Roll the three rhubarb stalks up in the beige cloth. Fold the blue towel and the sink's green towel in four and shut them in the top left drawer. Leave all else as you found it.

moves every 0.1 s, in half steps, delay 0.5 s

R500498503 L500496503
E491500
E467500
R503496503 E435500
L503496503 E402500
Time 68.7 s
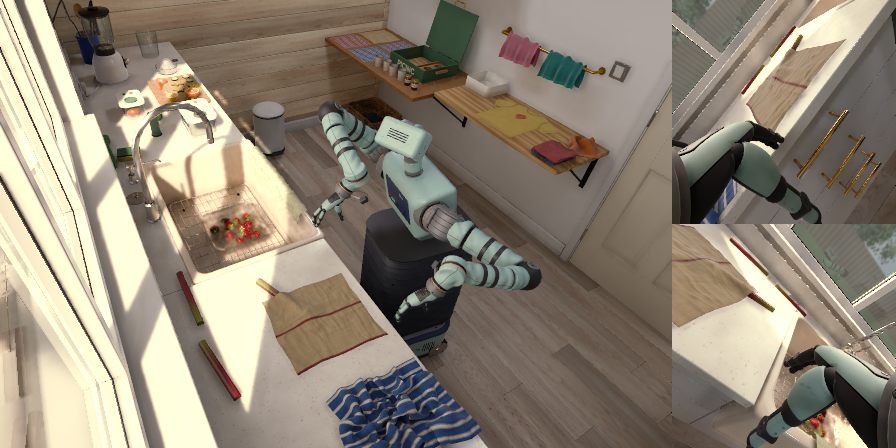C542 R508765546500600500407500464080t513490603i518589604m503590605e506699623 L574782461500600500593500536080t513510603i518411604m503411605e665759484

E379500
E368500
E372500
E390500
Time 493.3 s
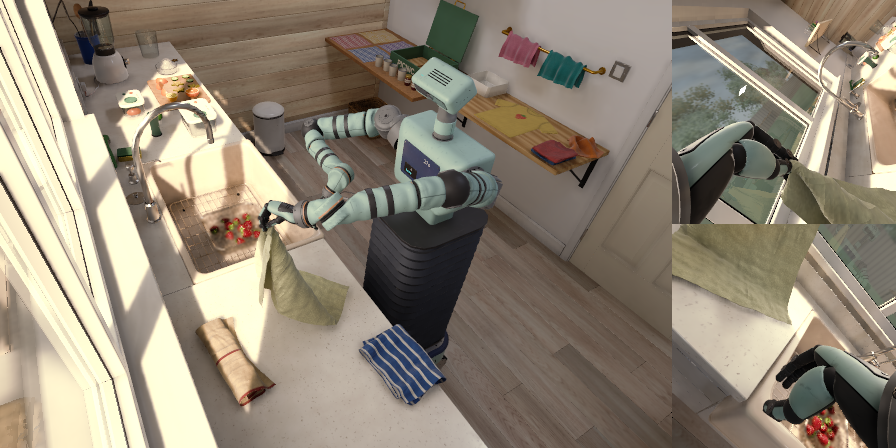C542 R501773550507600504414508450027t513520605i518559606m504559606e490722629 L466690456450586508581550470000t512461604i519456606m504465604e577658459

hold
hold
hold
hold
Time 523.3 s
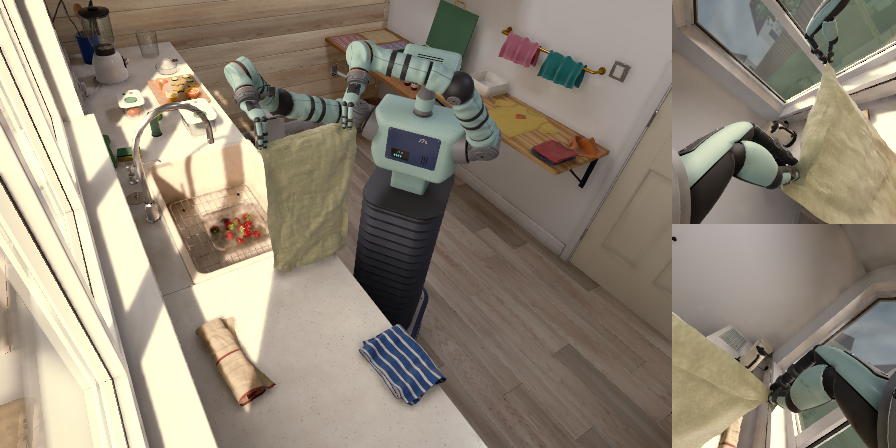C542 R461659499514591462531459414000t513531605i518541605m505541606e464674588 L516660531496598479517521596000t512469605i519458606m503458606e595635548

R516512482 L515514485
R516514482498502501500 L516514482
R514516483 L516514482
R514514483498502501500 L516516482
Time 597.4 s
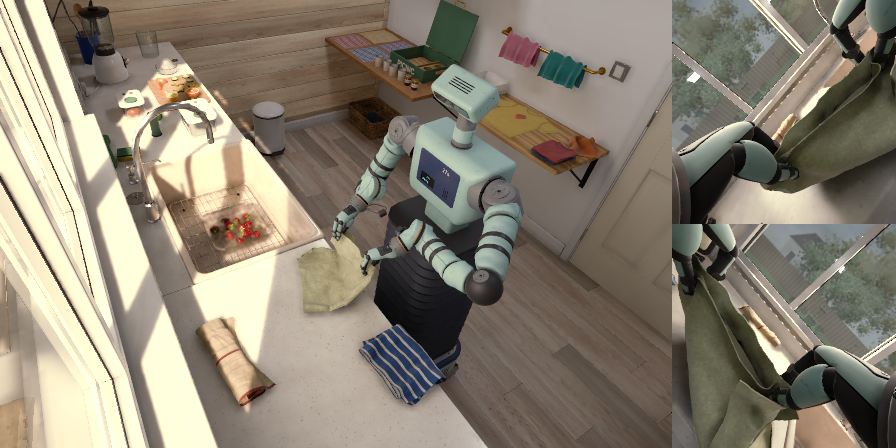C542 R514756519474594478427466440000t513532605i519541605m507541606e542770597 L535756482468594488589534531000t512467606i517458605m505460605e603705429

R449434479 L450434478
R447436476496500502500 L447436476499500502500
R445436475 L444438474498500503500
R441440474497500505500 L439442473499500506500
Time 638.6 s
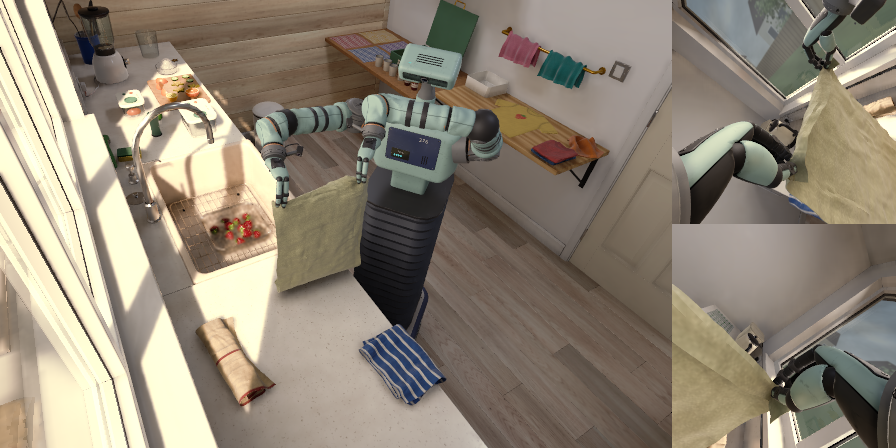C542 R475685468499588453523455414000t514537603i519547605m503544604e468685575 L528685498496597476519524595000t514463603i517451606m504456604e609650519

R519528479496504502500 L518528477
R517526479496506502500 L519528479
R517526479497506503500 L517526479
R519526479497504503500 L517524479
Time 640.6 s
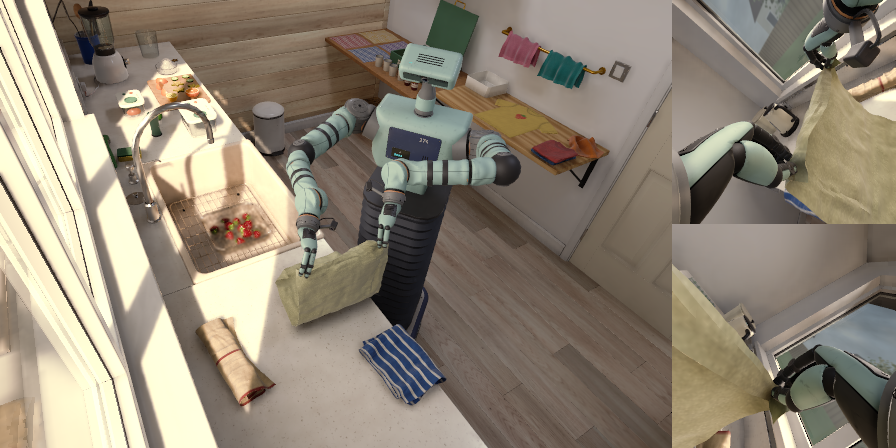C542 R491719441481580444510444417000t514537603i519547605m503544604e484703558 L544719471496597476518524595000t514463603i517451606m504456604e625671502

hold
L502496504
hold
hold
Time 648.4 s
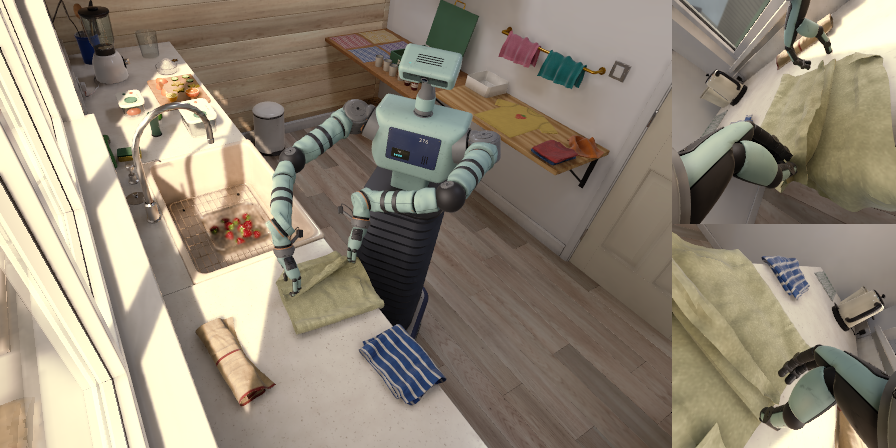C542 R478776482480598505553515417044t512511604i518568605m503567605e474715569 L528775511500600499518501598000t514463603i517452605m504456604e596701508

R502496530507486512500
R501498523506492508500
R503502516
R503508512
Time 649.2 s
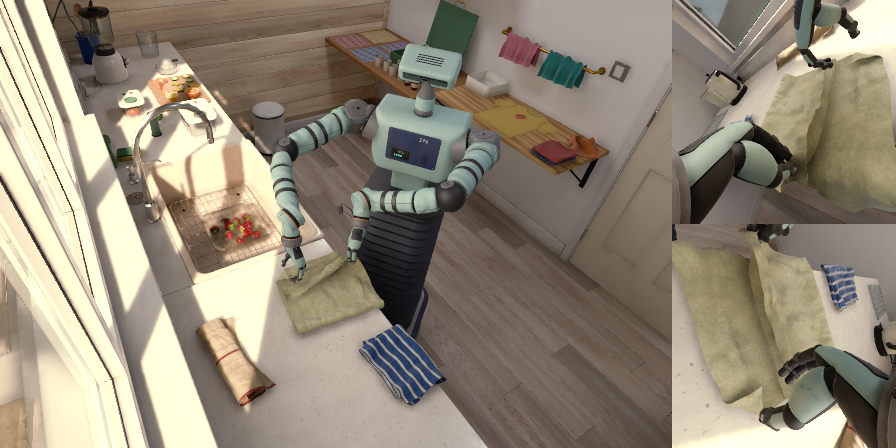C542 R476776495457590509565537434044t512511604i518568605m503568605e468711575 L528775511500600499518501598000t514463603i517452605m504456604e596701508

R502508506
hold
hold
hold
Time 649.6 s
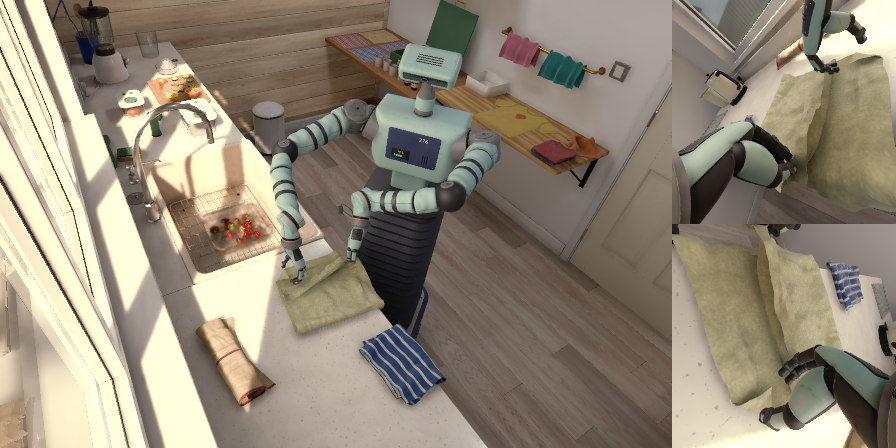C542 R476780497458590509565537434044t512511604i518568605m503568605e468713576 L528775511500600499518501598000t514463603i517452605m504456604e596701508

R501496506
R499496513
R499496518
R497496519
R497498519
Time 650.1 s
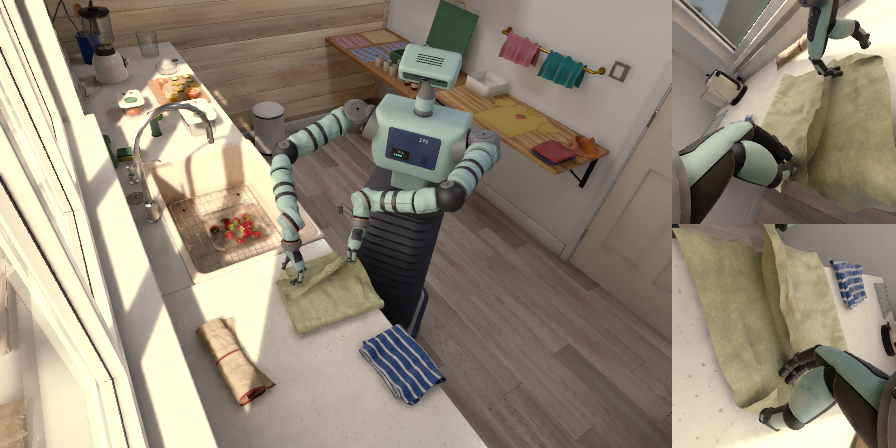C542 R476782497458590509565537434044t512511604i518568605m503568605e468714576 L528775511500600499518501598000t514463603i517452605m504456604e596701508

R496496517
R495496513
R491496510
R487496506
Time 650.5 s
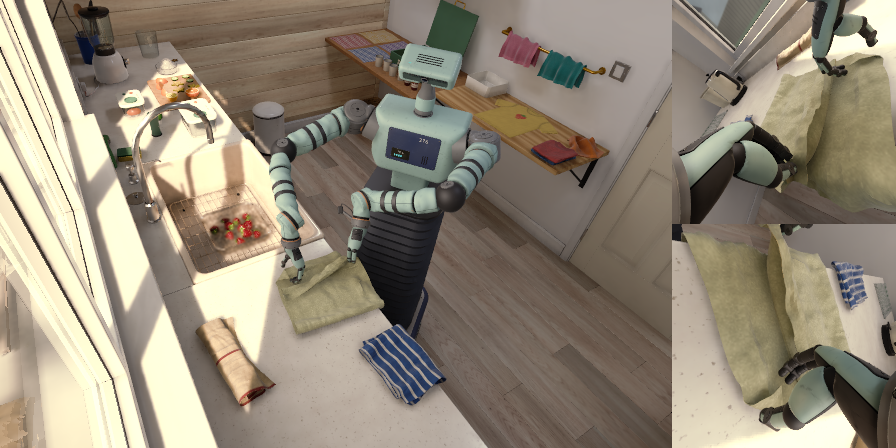C542 R475782500458590509565537434044t512511604i518568605m503568605e466713579 L528775511500600499518501598000t514463603i517452605m504456604e596701508

R484498503
R482498503
R481496502
R481496502
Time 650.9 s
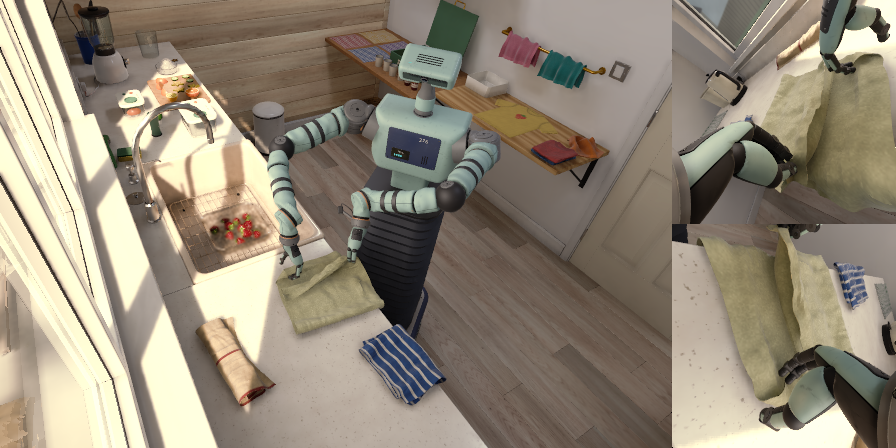C542 R473782503458590509565537434044t512511604i518568605m503568605e464713582 L528775511500600499518501598000t514463603i517452605m504456604e596701508

R481496502
R481496502
R484496503
R484496503
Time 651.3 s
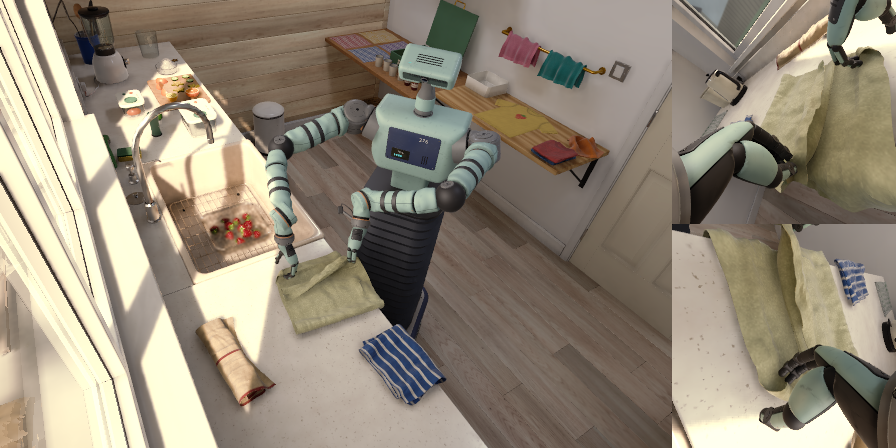C542 R469782503458590509565537434044t512511604i518568605m503568605e464713583 L528775511500600499518501598000t514463603i517452605m504456604e596701508

R482498503
R483498505
R483498505
R482498503
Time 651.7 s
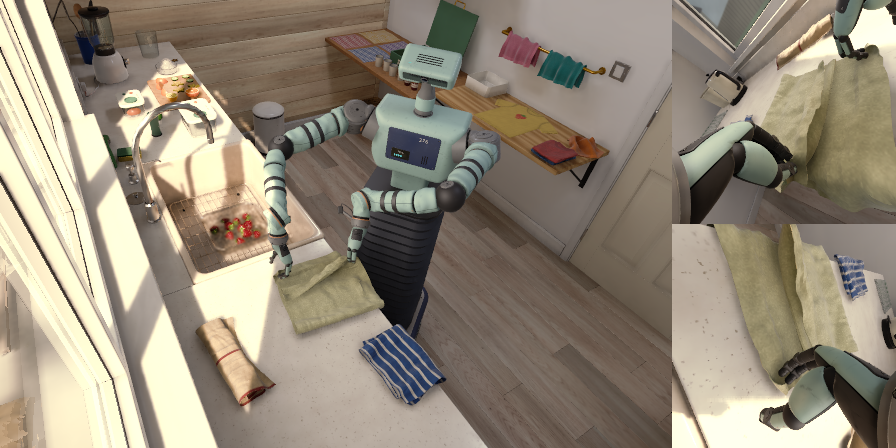C542 R464782503458590509565537434044t512511604i518568605m503568605e464714583 L528775511500600499518501598000t514463603i517452605m504456604e596701508

R482498503e502496495
R481496506
R481496506
R486496504
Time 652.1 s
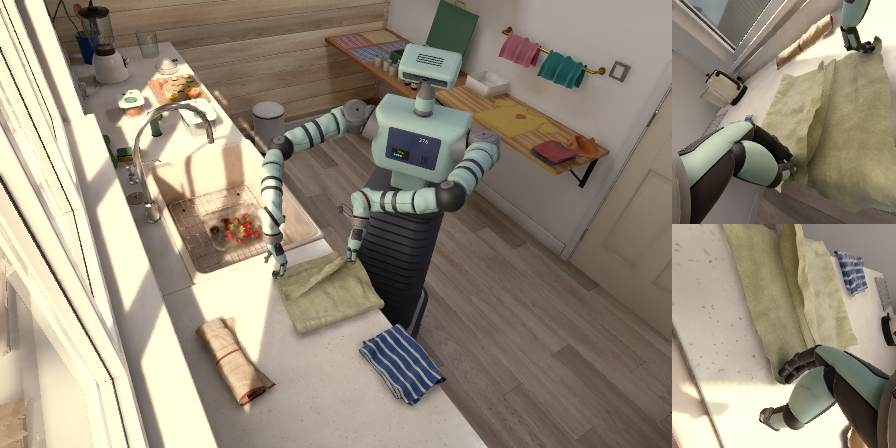C542 R459782504458590509565537434044t512511604i518568605m503568605e464714584 L528775511500600499518501598000t514463603i517452605m504456604e596701508

R490496502
R496490500
R502482499
R502474499
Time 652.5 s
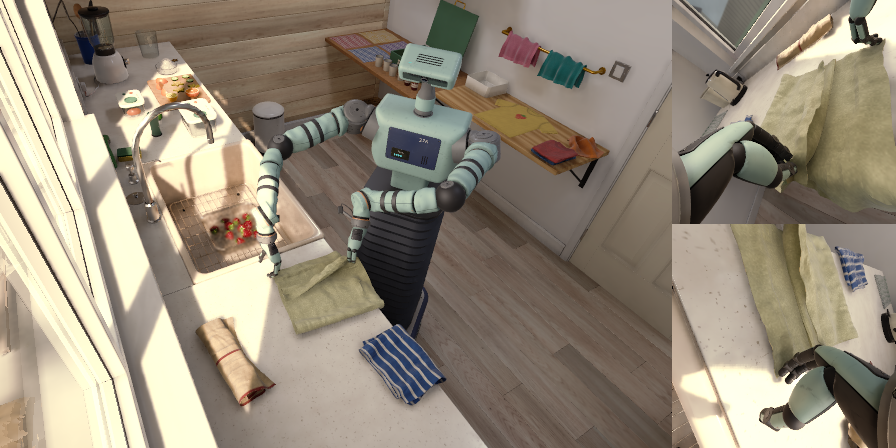C542 R455782505458590509565537434044t512511604i518568605m503568605e463714584 L528775511500600499518501598000t514463603i517452605m504456604e596701508

R504468498
R504468498
R504474498
R503484501
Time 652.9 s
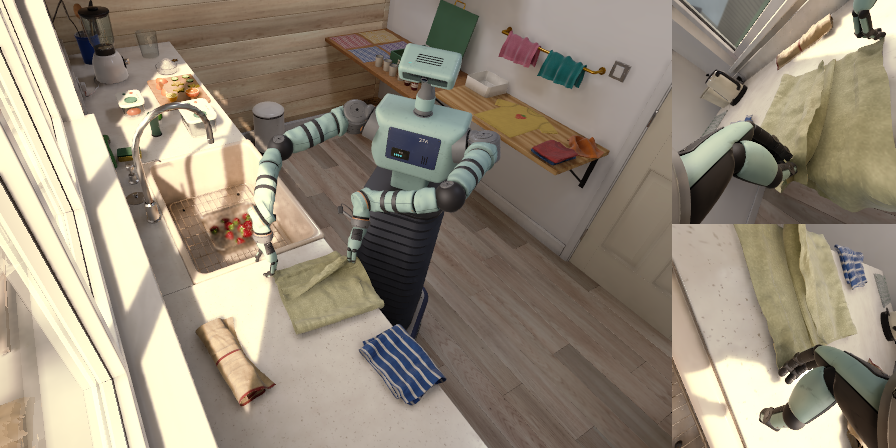C542 R453781505458590509565537434044t512511604i518568605m503568605e463713584 L528775511500600499518501598000t514463603i517452605m504456604e596701508

hold
hold
hold
hold
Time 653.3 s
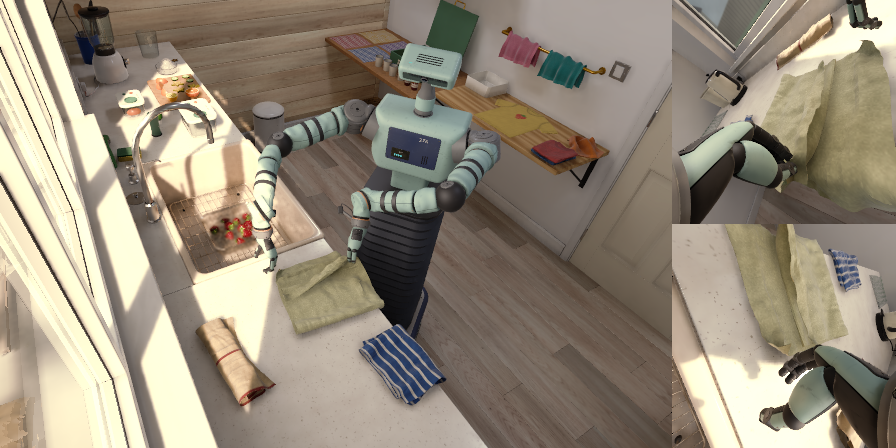C542 R453775504458590509565537434044t512511604i518568605m503568605e463710584 L528775511500600499518501598000t514463603i517452605m504456604e596701508

R515488489495506493500t500504500i500497500m500497500
R526480476492512486500t500506500i500495500m500495500
R534476468493516483500i500495500
R539476464492518482500t500505500i500495500m500495500
R539480464491520480500t500501500i500499500m500499500
R541484463489518481500t501507499i500496500m500498500
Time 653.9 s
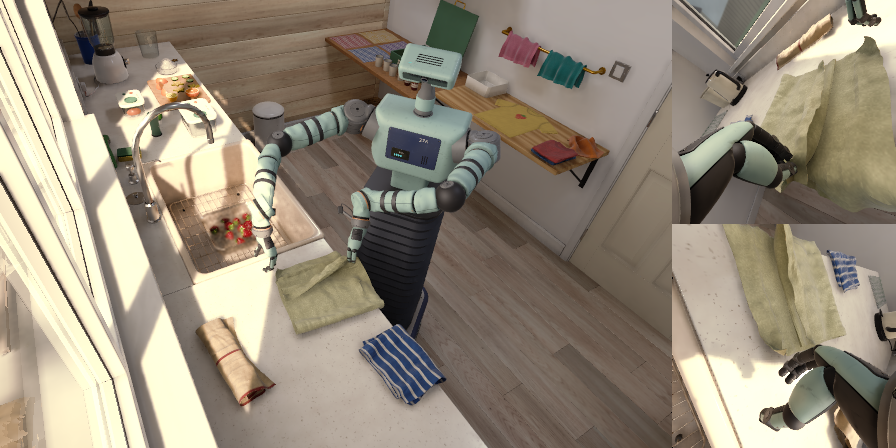C542 R453775504458590509565537433044t512511604i518568605m503568605e463710584 L528775511500600499518501598000t514463603i517452605m504456604e596701508

R539492464489516485500t500503500i500496500m500497500
R541500463492514486500t500504500i500497500m500498500
R542504462493514488500t501510498i500493499m501495499
R545508459491514489500t500501500i500499500m500499500
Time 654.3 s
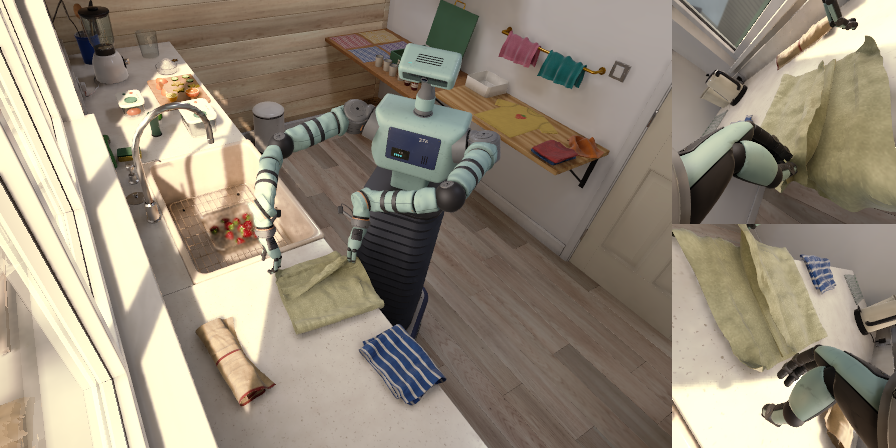C542 R461771496472596508559524423033t512517604i518563605m503562605e465710580 L528775511500600499518501598000t514463603i517452605m504456604e596701508

R543510459492512491500t501507498i500494499m500497499
R541510463492510491500t499495501i500502500m500500501
R537508469492510492500
R529506477493508494500i500503501m500501501
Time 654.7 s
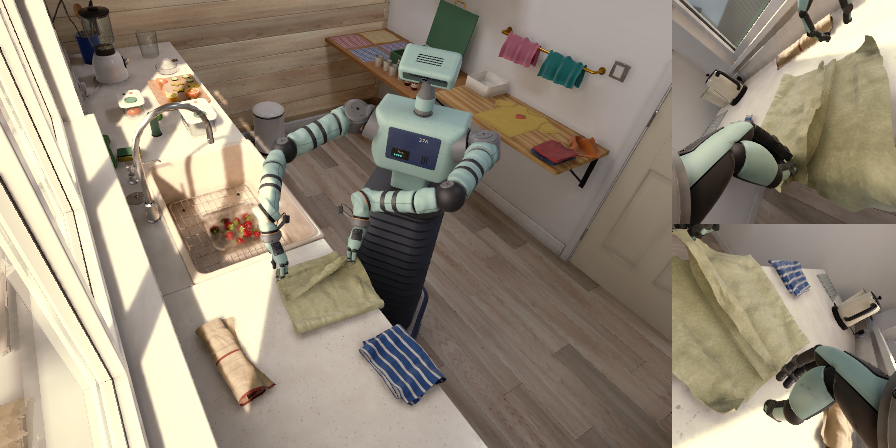C542 R469770487485599505552512415026t513521604i518559605m503560605e469713575 L528775511500600499518501598000t514463603i517452605m504456604e596701508

R519502488
R506498499499502498500
R503496503
hold
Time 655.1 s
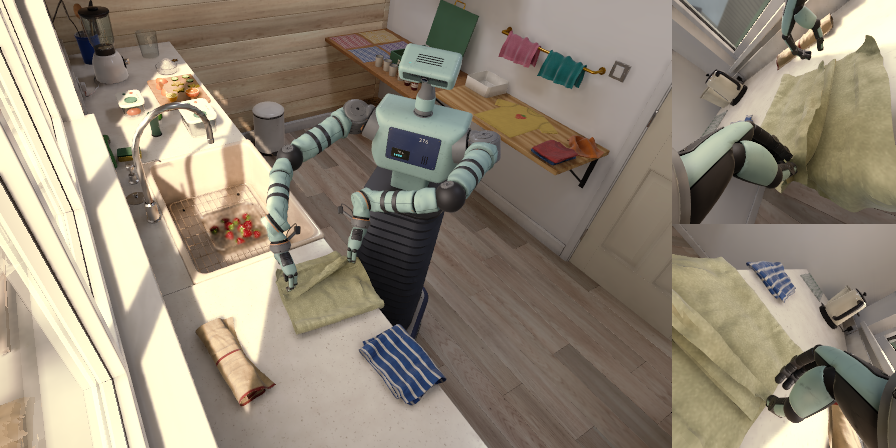C542 R479773478493600500544503410019t513524603i518556605m503557605e474716569 L528775511500600499518501598000t514463603i517452605m504456604e596701508

R503500501
R503510501e508502492
R503522503
R502528504
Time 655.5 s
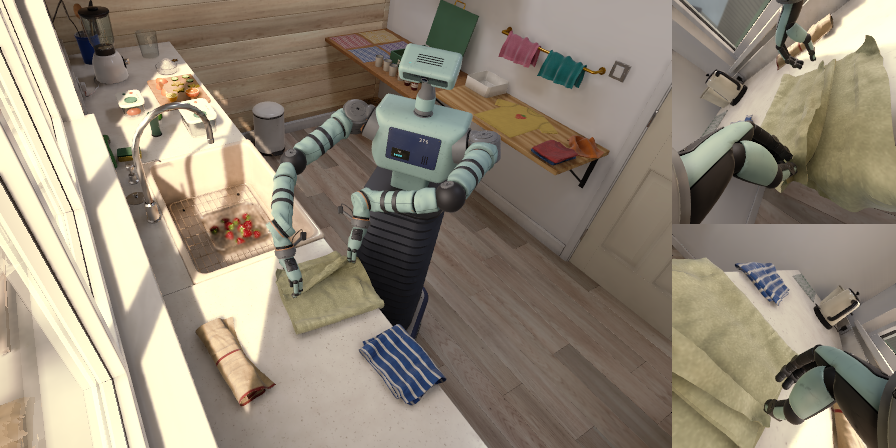C542 R481774475496600498541500409025t513521604i518558605m503558606e476717568 L528775511500600499518501598000t514463603i517452605m504456604e596701508

R502532504
R502532506
R504524505
R503512503
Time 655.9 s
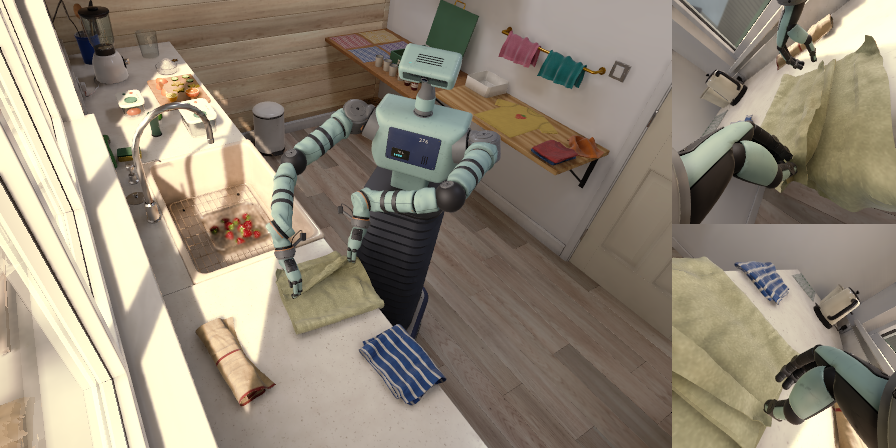C542 R481776475496600498541500409025t513520604i518558605m503558606e477718568 L528775511500600499518501598000t514463603i517452605m504456604e596701508

hold
hold
hold
Rt500503500i500497500m500497500
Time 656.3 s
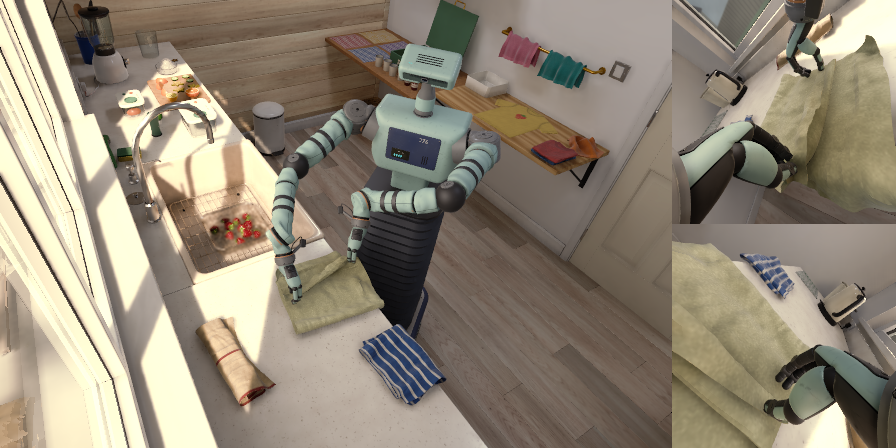C542 R481784476496600498541500409025t513520604i518558605m503558606e479722567 L528775511500600499518501598000t514463603i517452605m504456604e596701508

Rt500505500i500494500m500494500
hold
Rt500505500i500494500m500494500
Ri500494500m500494500
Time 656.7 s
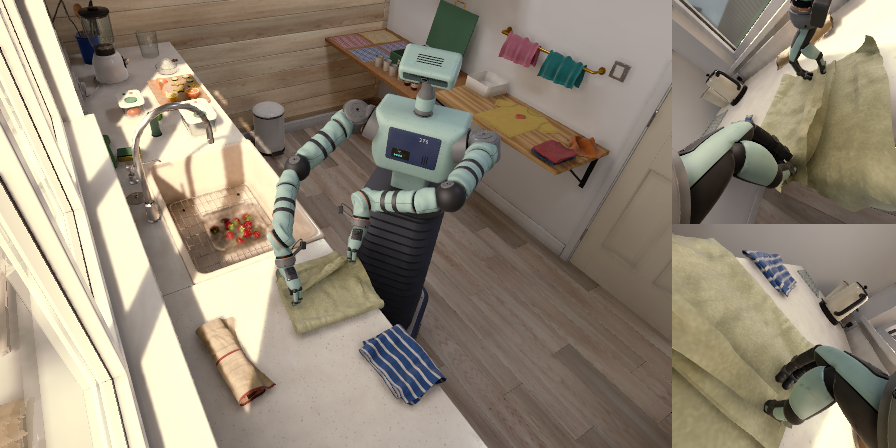C542 R481785476496600498541500409025t512520604i518558605m503558606e479723567 L528775511500600499518501598000t514463603i517452605m504456604e596701508

Rt500504500i500494500m500494500
Rt500504500i500494500m500494500
Rt500505500i500493500m500494500
Rt501505500i500493499m500494499
Rt501505500i500493498m500494499
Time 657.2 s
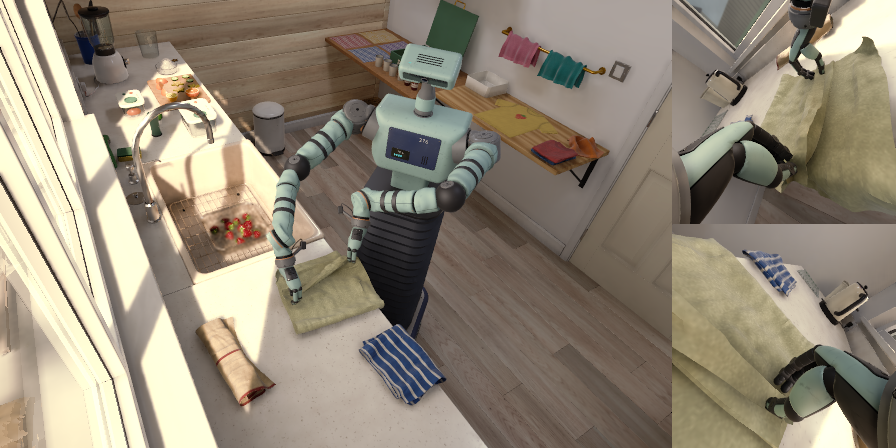C542 R481785476496600498541500409014t512525604i518552606m503551606e479723567 L528775511500600499518501598000t514463603i517452605m504456604e596701508

Rt501506499i500494498m500494499
Rt500507500
Rt501507498i499498499m500498499
Rt502516495i498492497m501496497
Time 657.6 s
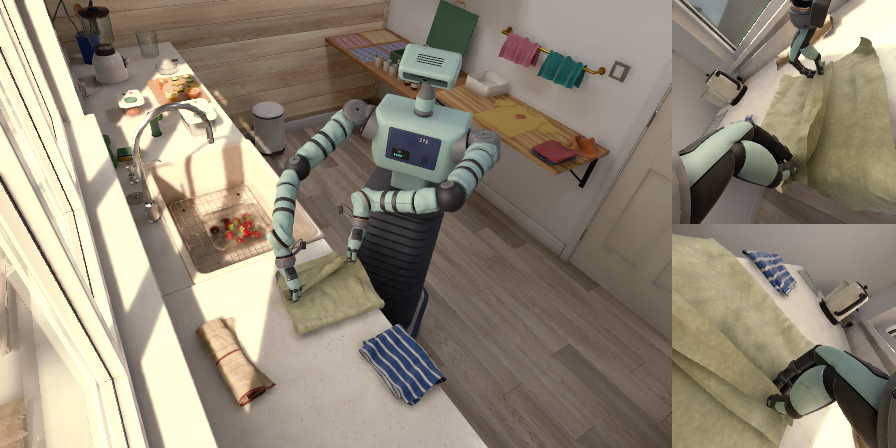C542 R481785476496600498541500409004t512528605i518545606m503544606e479723567 L528775511500600499518501598000t514463603i517452605m504456604e596701508

Rt503524490i498487494m501492496
Rt503524490i498485493m501492496
hold
hold
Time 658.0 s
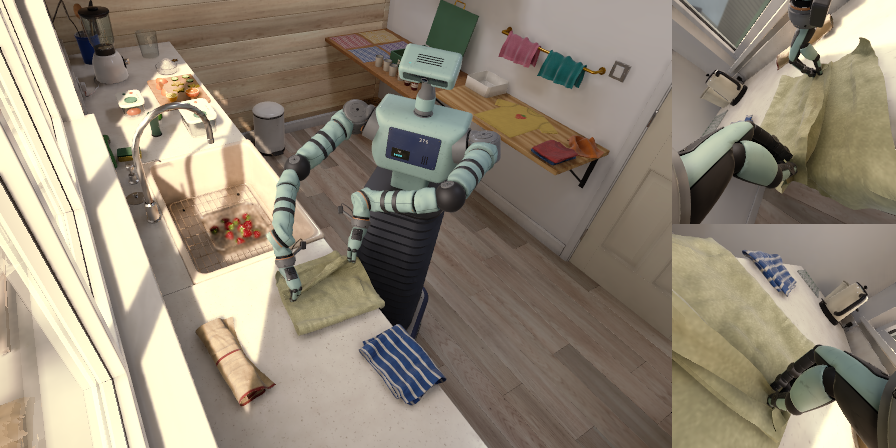C542 R481785475496600498541500409000t512529606i519541605m503540606e479723567 L528775511500600499518501598000t514463603i517452605m504456604e596701508

hold
R500490504
R499482507
R499474509
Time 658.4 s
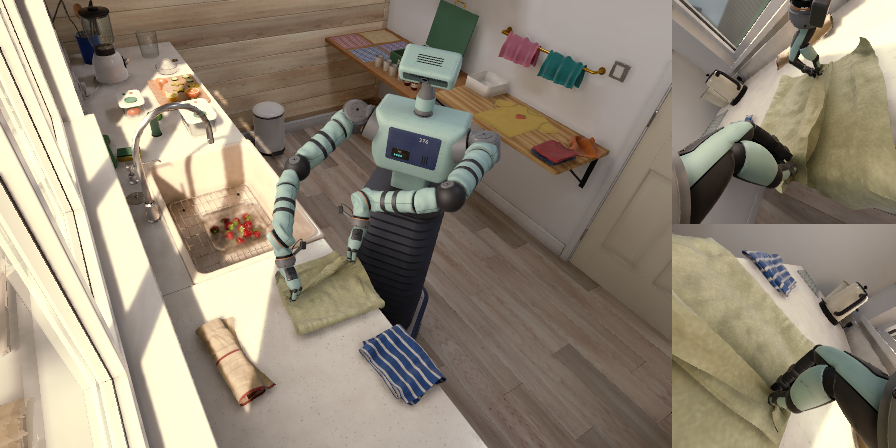C542 R481785475496600498541500409000t512530605i517541605m502539605e479723567 L528775511500600499518501598000t514463603i517452605m504456604e596701508

R499468509
R499468509
R499470509
R499472507
